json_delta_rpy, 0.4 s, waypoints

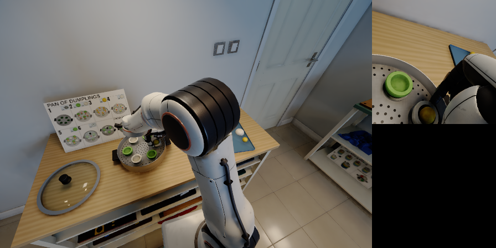R 595 147 82, 1 0 -100, 80 -60 1, 26, tips 21 34 176, 21 101 178, 9 62 98, -14 57 86, -31 56 79. Base. Camera 20 134 748, 69 -21 -70, -29 -96 0

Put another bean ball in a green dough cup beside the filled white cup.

{"arm": {"position": {"x": 1.7, "y": -17.5, "z": 30.2}, "rotation": {"roll": -0.1, "pitch": 0.1, "yaw": 0.5}, "grip": 0.20, "thumb": {"thumb_x": 0.2, "thumb_y": -0.1, "thumb_z": 0.0}, "index": {"index_x": 0.0, "index_y": -0.1, "index_z": 0.0}, "middle": {"middle_x": -0.6, "middle_y": -0.3, "middle_z": 7.2}, "ring": {"ring_x": 0.0, "ring_y": 0.2, "ring_z": 6.5}, "little": {"little_x": 0.7, "little_y": 0.1, "little_z": 3.4}}, "base": {"forward": 0.2, "left": -0.2, "turn_left": 0.0}}
